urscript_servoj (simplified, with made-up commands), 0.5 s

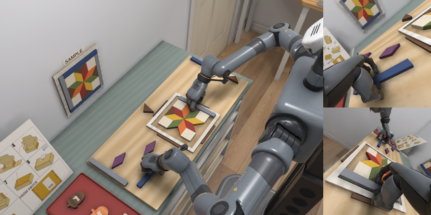R joints 40 62 -62 123 71 -46 -13, 460 -70 41, -1 0 -100, 25 97 0, 7, tips 17 29 108, 25 60 109, 6 45 64, -14 42 56. L joints 17 93 -60 128 15 -40 85, 464 318 27, -1 1 -100, -100 -3 1, 15, tips 18 -25 108, 26 -68 109, 6 -44 75, -13 -40 67. Torso joints 675. Camera 133 831 1181, 31 -55 -77, -86 -50 1
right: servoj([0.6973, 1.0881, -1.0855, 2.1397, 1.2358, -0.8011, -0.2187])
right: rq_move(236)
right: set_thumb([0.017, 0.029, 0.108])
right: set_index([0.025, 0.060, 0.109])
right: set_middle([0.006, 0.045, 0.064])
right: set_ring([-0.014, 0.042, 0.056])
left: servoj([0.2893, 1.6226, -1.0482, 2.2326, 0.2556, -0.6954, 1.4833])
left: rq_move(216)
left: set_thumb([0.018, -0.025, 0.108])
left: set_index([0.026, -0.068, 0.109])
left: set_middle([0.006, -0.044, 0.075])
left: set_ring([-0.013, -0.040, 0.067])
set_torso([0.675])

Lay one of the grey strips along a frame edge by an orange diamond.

right: servoj([0.6962, 1.0856, -1.0868, 2.1367, 1.2338, -0.7997, -0.2198])
right: rq_move(234)
right: set_thumb([0.017, 0.028, 0.108])
right: set_index([0.025, 0.061, 0.109])
right: set_ring([-0.013, 0.042, 0.056])
left: servoj([0.2884, 1.6221, -1.0481, 2.2318, 0.2545, -0.6949, 1.4837])
left: rq_move(235)
left: set_thumb([0.018, -0.030, 0.108])
left: set_index([0.026, -0.062, 0.109])
left: set_middle([0.006, -0.045, 0.075])
